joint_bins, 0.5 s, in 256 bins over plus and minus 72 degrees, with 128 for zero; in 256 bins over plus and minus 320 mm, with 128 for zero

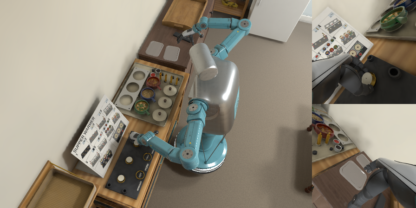R joints 73 128 -57 133 110 -45 -1, 360 -444 175, 0 0 -100, 99 17 0, 96, tips 15 -12 123, 21 106 124, 4 106 125. L joints 77 104 -81 125 76 -35 14, 428 422 35, 0 0 -100, -97 25 0, 36, tips 13 -18 124, 24 -69 125, 6 -69 125. Torso joints 162. Base. Camera 97 1104 1579, 17 -54 -82, -94 -34 3

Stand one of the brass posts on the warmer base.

128 128 128 128 128 128 128 255 128 128 128 128 128 128 128 128 128 130 130 134 130 135 122 125 137 128 129 128 128 124 128 128 124 128 128 128 128 128
